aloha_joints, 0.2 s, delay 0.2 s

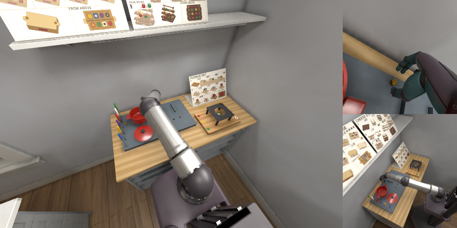R joints -11 76 -34 52 57 25 -28, 799 -31 67, 0 0 -100, 99 -10 0, 43, tips 14 18 125, 23 75 126, 7 76 125, -10 40 66, -22 39 59. Torso joints 809. Base. Camera 16 123 832, 60 -26 -76, -39 -92 0
[-0.195, 1.333, -0.593, 0.908, 1.000, 0.444, -0.484, 0.45, 0.014, 0.018, 0.125, 0.023, 0.075, 0.126, 0.007, 0.076, 0.125, -0.010, 0.040, 0.066, -0.022, 0.039, 0.059, 0.809, 0.000, 0.000, 0.000]

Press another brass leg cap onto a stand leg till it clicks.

[-0.191, 1.333, -0.593, 0.906, 0.999, 0.446, -0.486, 0.45, 0.015, 0.018, 0.125, 0.023, 0.075, 0.126, 0.007, 0.075, 0.126, -0.010, 0.040, 0.066, -0.021, 0.038, 0.059, 0.809, 0.000, 0.000, 0.000]
